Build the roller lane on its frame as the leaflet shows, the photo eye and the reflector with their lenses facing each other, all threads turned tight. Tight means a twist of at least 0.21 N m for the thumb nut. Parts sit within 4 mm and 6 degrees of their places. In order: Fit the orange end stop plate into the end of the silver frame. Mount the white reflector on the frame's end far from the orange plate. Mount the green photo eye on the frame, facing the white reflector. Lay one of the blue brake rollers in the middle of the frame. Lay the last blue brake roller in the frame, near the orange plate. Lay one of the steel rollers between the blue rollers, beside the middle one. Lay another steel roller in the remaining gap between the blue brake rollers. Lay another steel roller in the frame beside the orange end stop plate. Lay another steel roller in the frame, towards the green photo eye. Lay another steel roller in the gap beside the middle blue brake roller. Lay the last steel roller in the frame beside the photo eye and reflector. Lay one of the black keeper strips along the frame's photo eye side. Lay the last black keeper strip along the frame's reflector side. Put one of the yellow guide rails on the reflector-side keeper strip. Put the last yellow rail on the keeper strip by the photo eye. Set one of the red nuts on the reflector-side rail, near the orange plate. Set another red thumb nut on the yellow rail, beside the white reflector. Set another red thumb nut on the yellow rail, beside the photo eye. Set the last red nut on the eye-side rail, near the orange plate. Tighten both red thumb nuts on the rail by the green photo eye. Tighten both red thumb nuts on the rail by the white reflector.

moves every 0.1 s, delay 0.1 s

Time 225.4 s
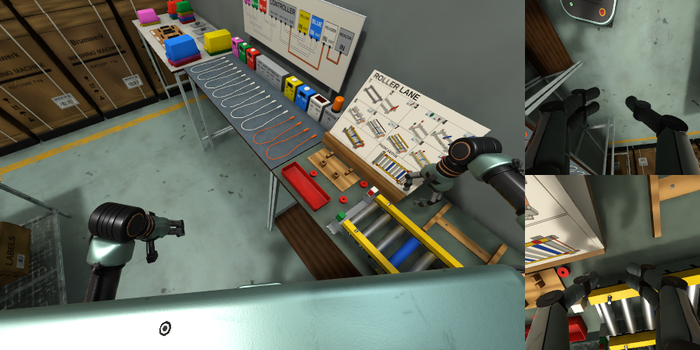C557 R634653330500600500539500408038t500472645i512527646m488527646e631583251 L427651294498598520403503477036t500527645i512474646m488474647e415625210

hold
R496498498
R481499503500496500500
R465500507500493500500
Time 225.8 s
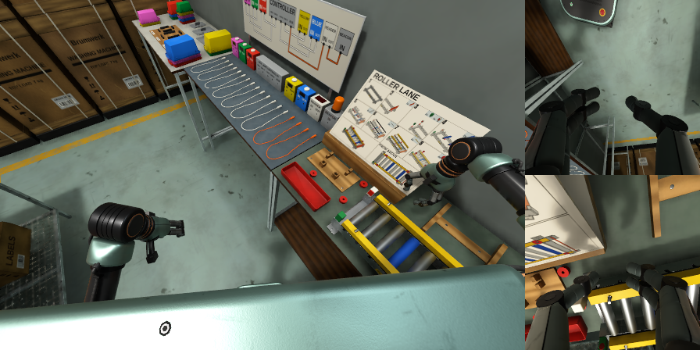C556 R634653330500600500539500408038t500472645i512527646m488527646e631583251 L427651295498598521403503477036t500527645i512474646m488474647e415625211

R455500508500491500500
R451499507500490500500
R449499507500490500500
R449499508500490500500
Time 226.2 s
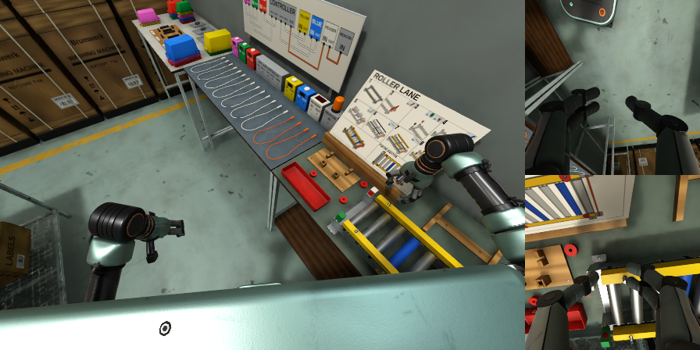C557 R617653333500600500550500414038t500472645i512527646m488527646e623596253 L427651294498598520403503477036t500527645i512474646m488474647e415625210

R451499508500490500500
R451500508500490500500
R449502508500489500500
R453505507500490499500
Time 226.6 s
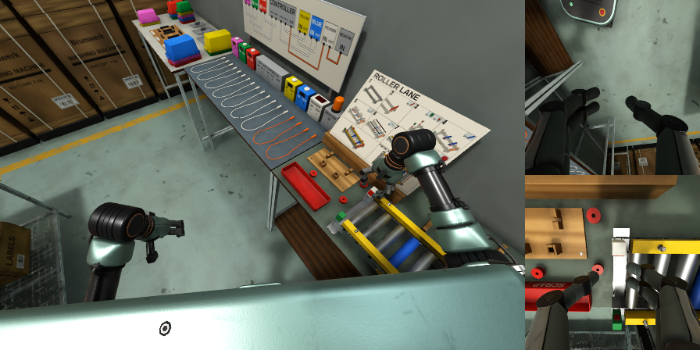C557 R596653337499600500563500422038t500472645i512527646m488527646e607611260 L427651294498598520403503477036t500527645i512474646m488474647e415625210

R469521504500490499500
R487536501500490500500
R497539499500492500500
R501530499501495500500
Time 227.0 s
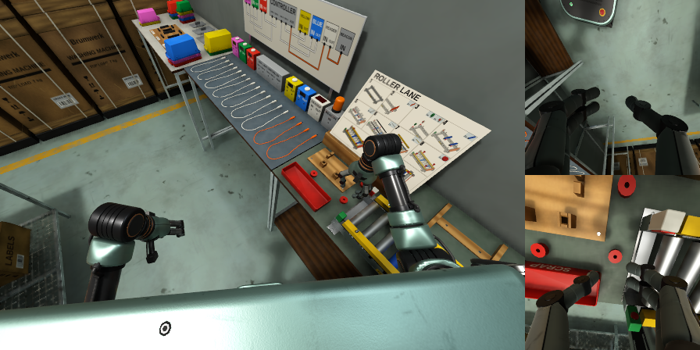C557 R583662339500600499574499433038t500472645i512527646m488527646e591621262 L427651294498598520403503477036t500527645i512474646m488474647e416625210

R501521499
R500511499
R499504499
hold
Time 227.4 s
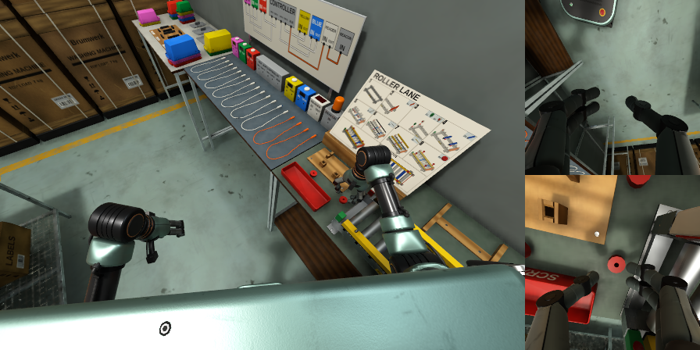C557 R582672339500600500577500436038t500472645i512527646m488527646e588623261 L427651294498598520403503477036t500527645i512474646m488474647e415625210

hold
hold
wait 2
R501499499
R502500499
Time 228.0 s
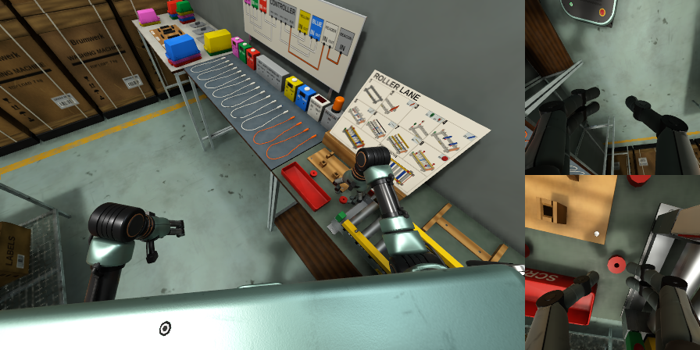C557 R582672339500600500577500436038t500472645i512527646m488527646e588623260 L427651294498598520403503477036t500527645i512474646m488474647e415625210

hold
R500499499
hold
hold
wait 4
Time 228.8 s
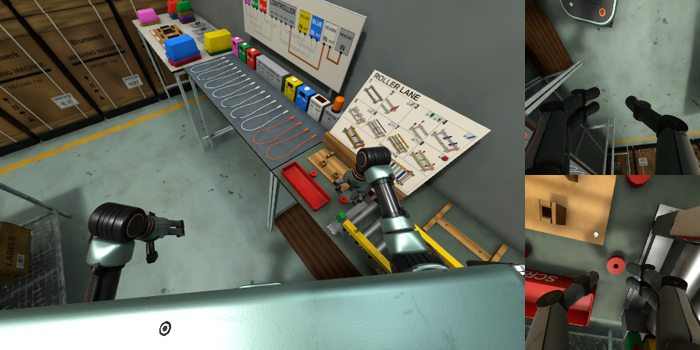C557 R583672339500600500577500436038t500472645i512527646m488527646e588623260 L427651294498598520403503477036t500527645i512474646m488474647e416625210

R502507499
R504516499500501500500
R503520498
R501517499
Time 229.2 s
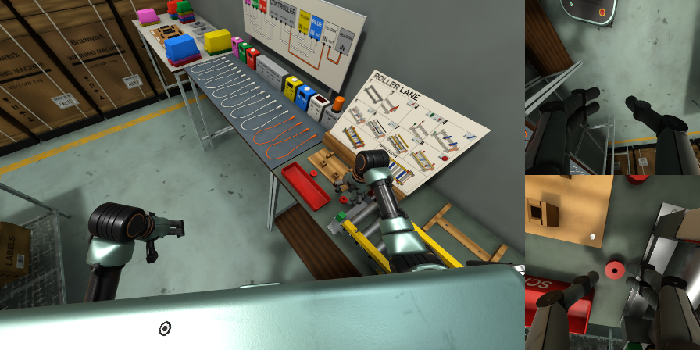C557 R584677339500600500576500435038t500472645i512527646m488527646e588623260 L427651294498598521403503477036t500527645i512474646m488474647e416625210

R500510499500500500500
hold
hold
hold
Rt500504500i500496500m500495500
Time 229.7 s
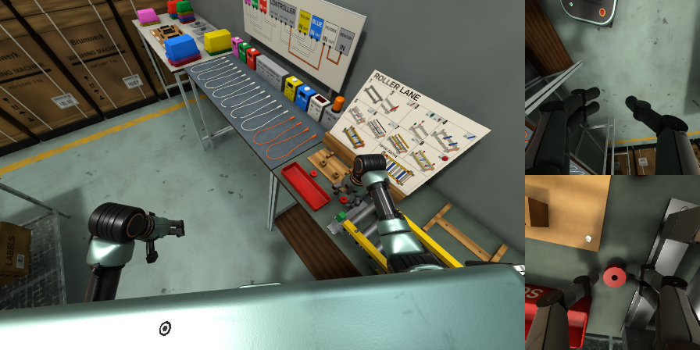C557 R584681339500600500576500435038t500472645i512527646m488527646e586623260 L427651294498598521403503477036t500527645i512474646m488474647e416625210

hold
Rt500504500i500496500m500495500
Rt500504500i500496500m500495500
Rt500504500i500496500m500495500
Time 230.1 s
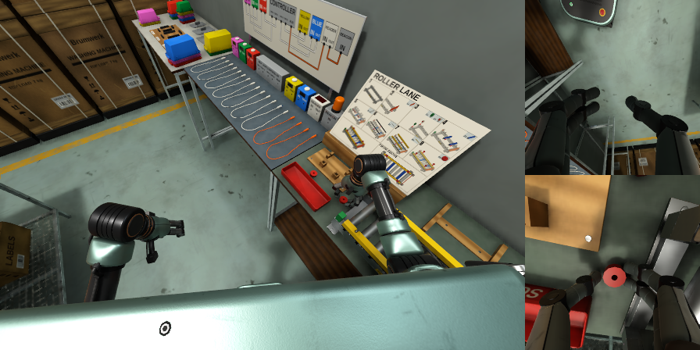C557 R584681339500600500576500435029t500476645i512523646m488522646e586623260 L427651294498598520403503477036t500527645i512474646m488474647e416625210

Rt500504500i500496500m500495500
Rt500499500i500496500m500499500
Rt500506498i500496499m500495498
Rt500520492i500486495m500485494
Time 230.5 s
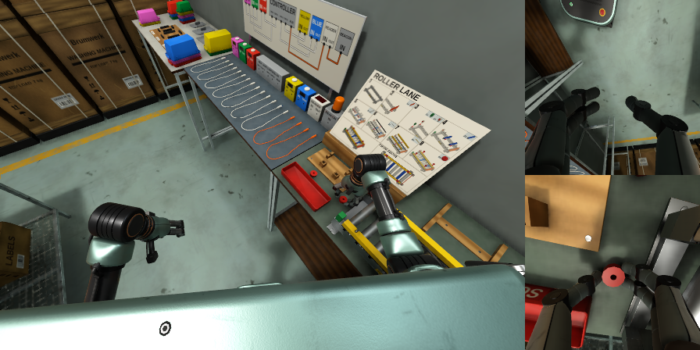C557 R584681339500600500576500435025t500477645i512520647m488519647e586623260 L427651294498598521403503477036t500527645i512474646m488474647e416625210

Rt500532484i500478490m500476489
R500490499500499500500t500533482i500475489m500474489
R500473499500496500500i500473488m500474488
R503457497500491500500
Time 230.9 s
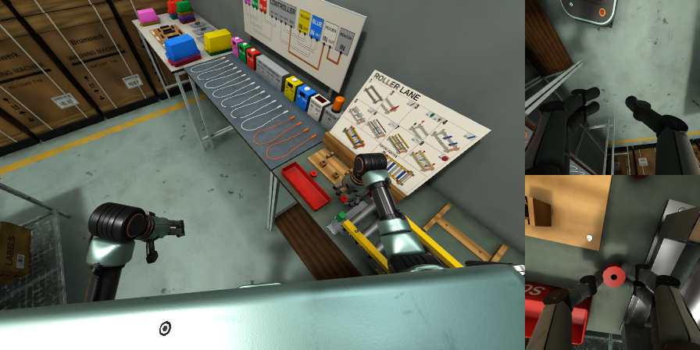C557 R584678339500600500577500436020t500481644i512520646m488517646e587623260 L427651294498598520403503477036t500527645i512474646m488474647e416625210

R508449494500486500500
R517450489500482500500 L500499499
R528457483500481500500
R536471478499482501500
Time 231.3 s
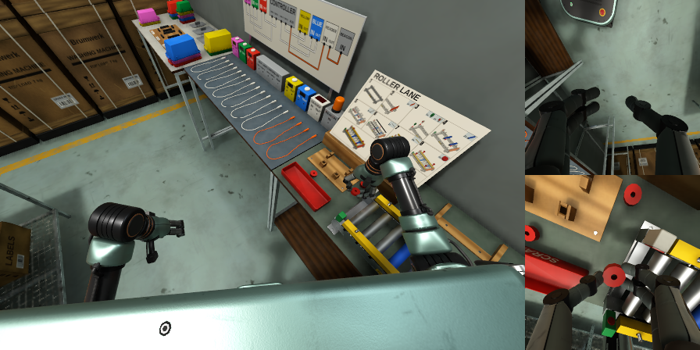C557 R589658336500600501589500454020t500481644i512520646m488517646e597618260 L427651294498598520403503477036t500527645i512474646m488474647e416625210

R541484474499482501500
R540493474500484501500
R536497477500486500500
R530498481500488500500
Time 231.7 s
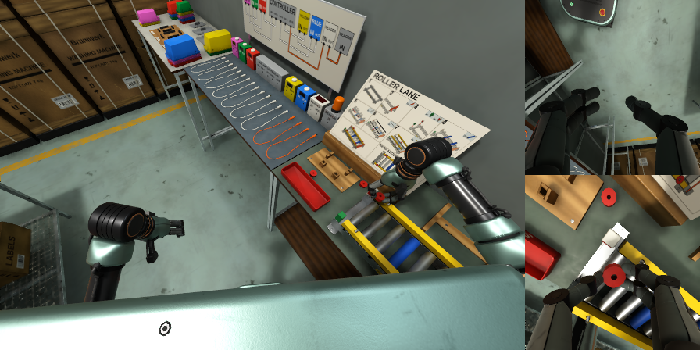C557 R605652326500600500597500478020t500481644i512520646m488517646e622599250 L427651295498598521403503477036t500527645i512474646m488474647e415625210

R524499485500490500500
R517500489500493500500
R509504493
R504505496
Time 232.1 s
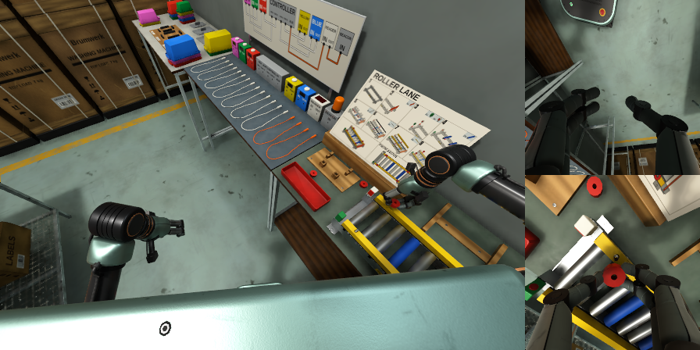C557 R615653321500600500600500490020t500481644i512520646m488517646e635575247 L427651295498598520403503477036t500527645i512474646m488474647e415625211

R501502498
R500499499500500500500
hold
hold
hold
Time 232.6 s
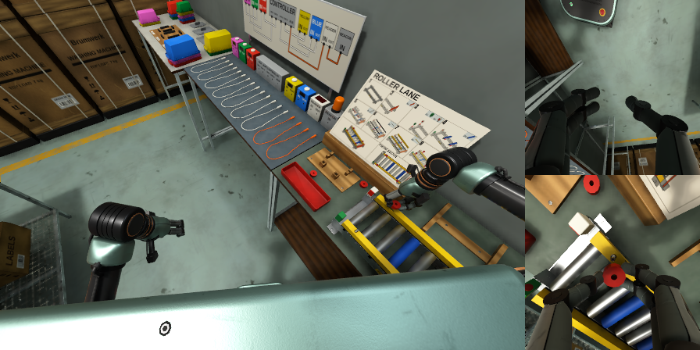C557 R615654320500600500600500490020t500481644i512520646m488517646e635574246 L427651295498598520403503477036t500527645i512474646m488474647e415625210

hold
R498499498
hold
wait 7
R501499504
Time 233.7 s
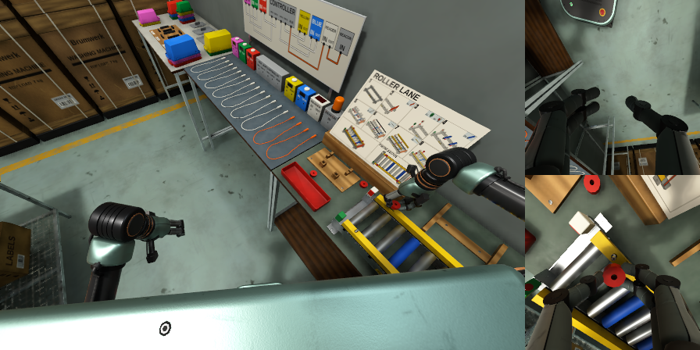C557 R615654320500600500600500490020t500481644i512520646m488517646e635574246 L427651295498598520403503477036t500527645i512474646m488474647e415625210

R501500509t500530484i500472487m500474489
R500501510
R500501508
R500502504
